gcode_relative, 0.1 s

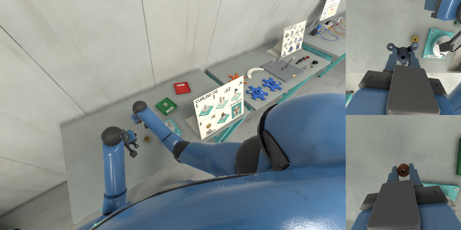R 615 5 76, 32 14 -94, 38 -92 -1, 31. L 440 77 164, 29 -11 -95, 11 -98 15, 32. Base. Camera 97 -27 820, 52 -22 -83, -39 -92 0

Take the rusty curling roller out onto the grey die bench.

T1 G91 G1 X-0.1 Y-0.5 Z-0.6 A0.0 B0.0 C0.0 S0.0
T2 G91 G1 X0.0 Y0.0 Z0.0 A0.0 B0.0 C0.0 S0.0
